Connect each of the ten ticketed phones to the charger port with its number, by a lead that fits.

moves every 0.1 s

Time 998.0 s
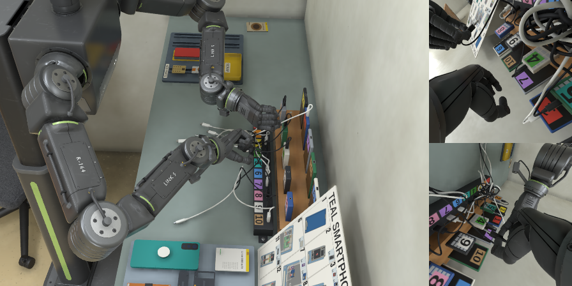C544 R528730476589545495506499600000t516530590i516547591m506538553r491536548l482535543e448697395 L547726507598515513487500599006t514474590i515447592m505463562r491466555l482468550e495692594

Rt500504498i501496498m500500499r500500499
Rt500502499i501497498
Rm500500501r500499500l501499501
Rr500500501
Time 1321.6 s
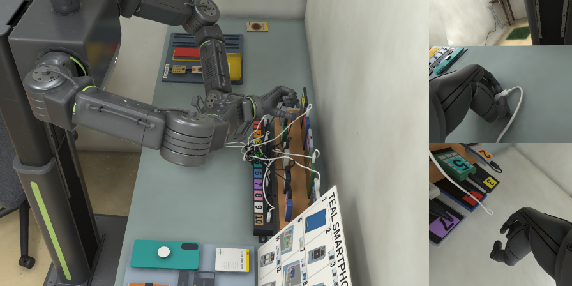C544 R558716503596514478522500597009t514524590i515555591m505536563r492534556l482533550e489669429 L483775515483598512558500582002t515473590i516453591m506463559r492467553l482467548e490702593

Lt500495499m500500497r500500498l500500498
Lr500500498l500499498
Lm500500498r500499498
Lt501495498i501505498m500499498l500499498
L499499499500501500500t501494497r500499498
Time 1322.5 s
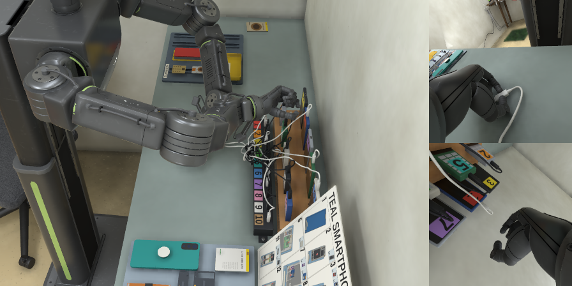C544 R558716503596514478522500597009t514524590i515555591m505536563r492534556l482533550e489669429 L483774515483598512561501579002t515472590i516453592m506462553r492465548l482465543e491702592

L497499498499511499500t500497499i500503499m500501501r500499501l501501501
L497499497499516499500m500501503r500500502
L496499496499520499500l501501502
L495499495498523499500
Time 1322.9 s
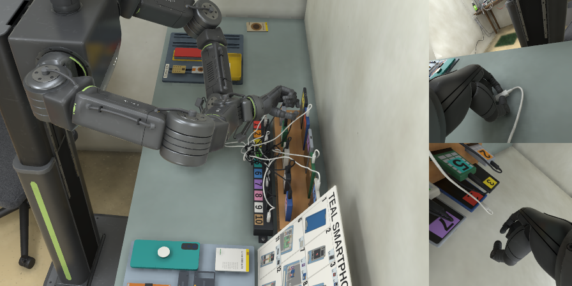C544 R558716503596514478522501597009t514524590i515555591m505536563r492534556l482533550e489669429 L482774514487598514575500567001t515472590i515453592m506463555r492465549l482466545e492702589

L495499495498524499500
L495499496498525499500
L495499496498525499500e509496475
L494499496498525499500e512489473
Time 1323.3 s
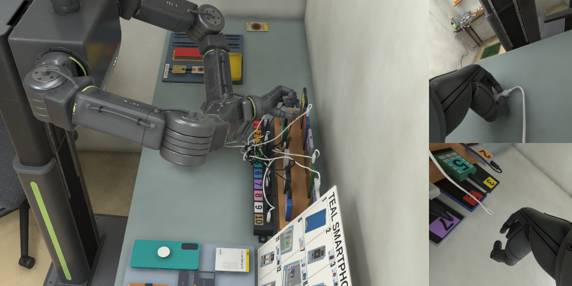C544 R558716502596514478522500597009t514524590i515555591m505536563r492534556l482533550e489669429 L481774513492599514590501543001t515472590i515453592m506463556r492465550l482466545e494703582

L494499496498525499500e515482470
L494499496498525499500e514482469
L494499497498525499500e512482468
L494499497499525499500e509485469
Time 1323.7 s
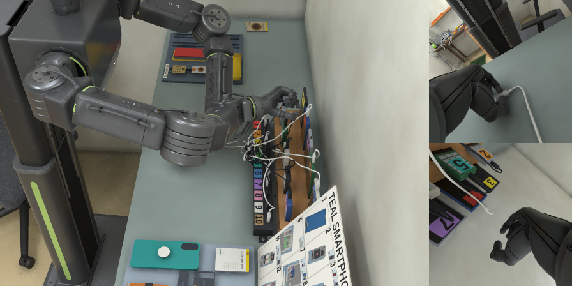C544 R558716502596514478522500597009t514524590i515555591m505536563r492534556l482533550e489669429 L479774512497599513599501516001t515472590i515453592m506463556r492465550l482466545e499697572

L494499497499525499500e506489472
L494500498499526500500e503494474
L494500498498525500500e502496476
L493499498498525500500e503491474
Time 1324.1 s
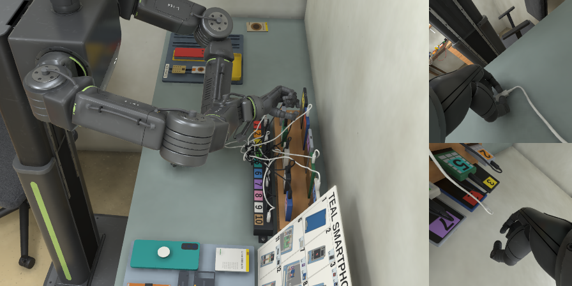C544 R558716502596514478522500597009t514524590i515555591m505536563r492534556l482533550e489669429 L478774511501599512599501487001t515472590i515453592m506463556r492465550l482466545e500694563

L493499497498525500500e502490473
L493499498498525500500e501491474
L494500498498523500500e500491475
L494500499499520500500e500490477
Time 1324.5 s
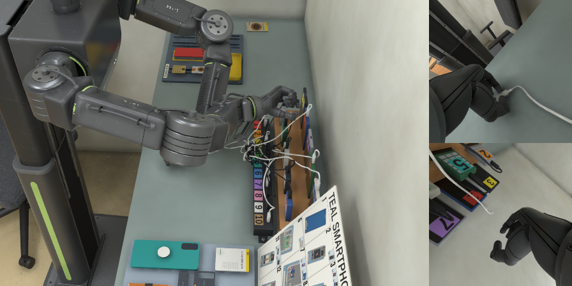C544 R558716502596514478522500597009t514524590i515555591m505536563r492534556l482533550e489669429 L476774510504600509592500460001t515472590i515453592m506463556r492465550l482466545e501691555

L495500499499516500500e500491480
L497500500500512500500
L497500500500508500500
L498501500500505500500
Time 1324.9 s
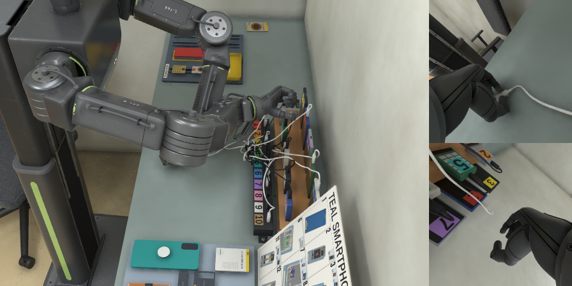C544 R558716502596514478522500597009t514524590i515555591m505536563r492534556l482533550e489669429 L475774509505600508586500448001t515472590i515453592m506463556r492465550l482466545e501688550

L498502500499503500500
L499502500499502500500
hold
hold
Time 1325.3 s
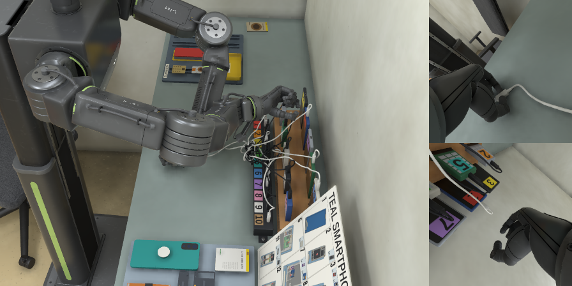C544 R558716502596514478522500597009t514524590i515555591m505536563r492534556l482533550e489669429 L475775509505600507584500446002t515472590i515453592m506463556r492465550l482466545e501689550

Lt500497499i501504497m500500501r500500501l500500501
Lt500499500i500502499
Lt500501500i500500501m500500499r500500499l500500499
Li500499501m500500499r500500499l500500499
Lt500502500i500498500
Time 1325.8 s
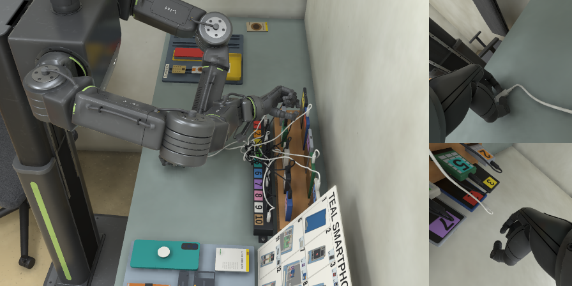C544 R558716502596514478522500597009t514524590i515555591m505536563r492534556l482533550e489669429 L475775509505600507584500446003t515473591i515453592m506463556r492465550l482466545e501689550

Lt500502500i499497500
Lt500504500i499496500
Lt500506500i499490499m500500503r500500502l500501502
Li499489500m500500505r500500503l501502502
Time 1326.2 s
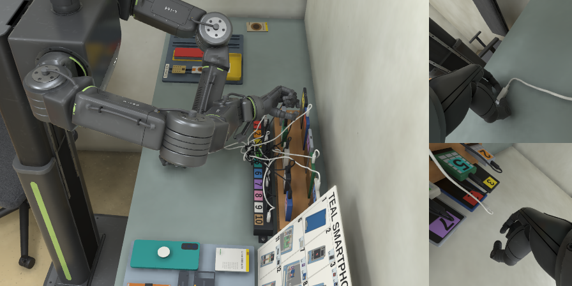C544 R558716502596514478522500597009t514524590i515555591m505536563r492534556l482533550e489669429 L475775509505600507584500446007t515476590i515450592m506463555r492465549l482466545e501689550

Lt500502500i499490499l501502503
Lt500499500i500498500m500500504r499500503
L499497501i500501500r500501504l500500503
L499493501t499498500i500503500r500501502l500499502
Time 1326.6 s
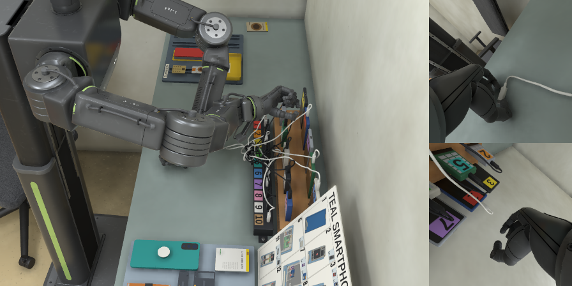C544 R558716502596514478522500597009t514524590i515555591m505536563r492534556l482533550e489669429 L475775509505600507584500446015t515479590i514440591m506463561r492465553l483468548e501689550

L499489501500499500500t500495499i501505499m500500498r500500499l500499500
L500487500501496500500t500494498i501506498l501500498
L500487500501492500500t500501500i500501500m500500501r500500501l500500501
L500490500501488500500i499498501
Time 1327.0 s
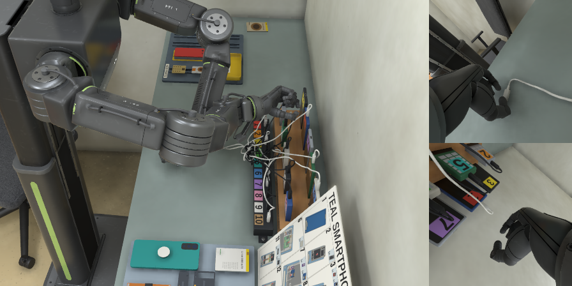C544 R558716502596514478522500597009t514524590i515555591m505536563r492534556l482533550e489669429 L475771509504600508586500449007t514474589i515446590m506463560r492466553l483467548e502687551

L500492500502483500500l500500501
L501494500502479500500l500500501e503497514
L501495500502476501500e503497515
L502496501502475501500e502499517
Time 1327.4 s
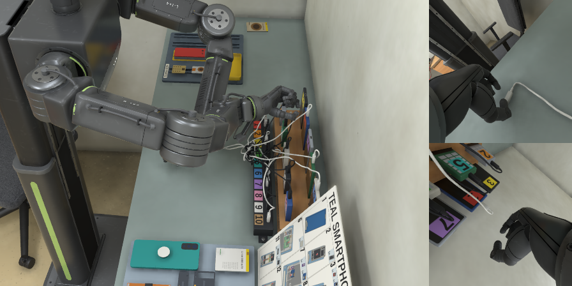C544 R558716502596514478522500597009t514524590i515555591m505536563r492534556l482533550e489669429 L475769509502599510595501469012t514478590i514443591m506463562r492466555l482468550e503686555

L501496501502475501500
L501497501503475500500
L501497500502475500500
L501498500502475500500
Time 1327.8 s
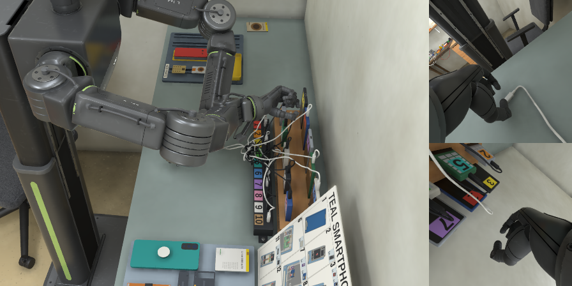C544 R558716502596514478522500597009t514524590i515555591m505536563r492534556l482533550e489669429 L476768509498599513600502497012t514478590i514443591m506463562r492466555l482467550e503686561

L501498500502475500500e498508525
L501498501502475501500
L501498501502475501500
L501498501502475501500
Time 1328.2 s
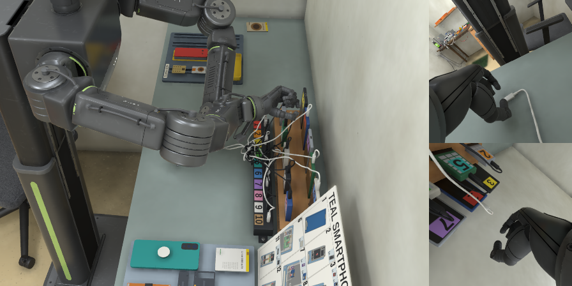C544 R558716502596514478522500597009t514524590i515555591m505536563r492534556l482533550e489669429 L476767509494599515597502525012t514478590i514443591m506463562r492466555l482467550e502688569

L501499500502474501500
L501499500502474501500
L501499501502475502500
L501499501502475502500e497498519
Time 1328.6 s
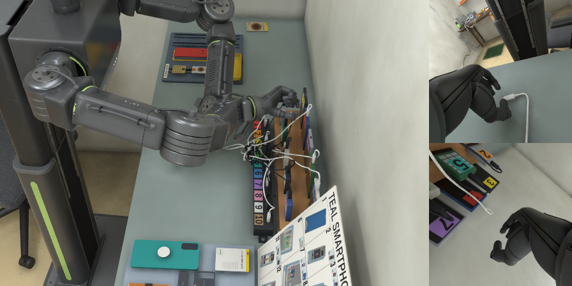C544 R558716502596514478522500597009t514524590i515555591m505536563r492534556l482533550e489669429 L477767509489598515587502549012t514478590i514443591m506463562r492466555l482467550e501688576

L501499501502475502500
L501499501502475502500
L500498501501480502500
hold
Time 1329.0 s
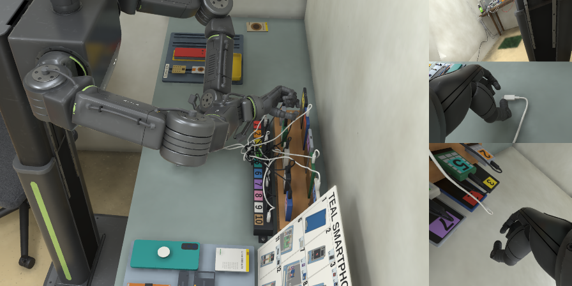C544 R558716502596514478522500597009t514524590i515555591m505536563r492534556l482533550e489669429 L477767510482598513568503574012t514478590i514443591m506463562r492466555l482467550e500687582

hold
hold
hold
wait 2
L499501500
